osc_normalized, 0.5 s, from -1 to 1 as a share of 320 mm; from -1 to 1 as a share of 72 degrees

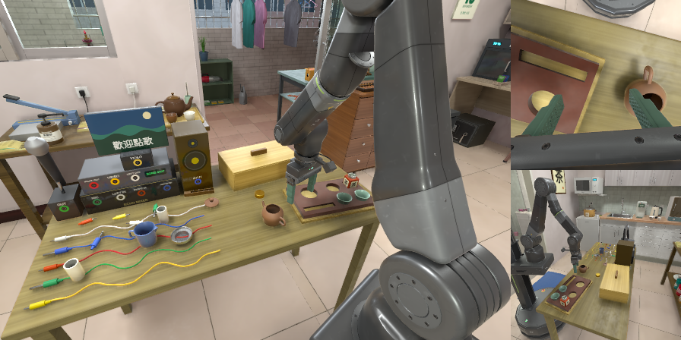R 448 -163 96, 0 -1 -100, -1 100 -1, 86. Base. Camera 71 342 574, 65 -54 -54, -63 -77 1

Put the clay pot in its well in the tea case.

[0.102, 0.245, -0.027, -0.007, 0.001, -0.036, -0.65, 0.000, 0.000, 0.000]
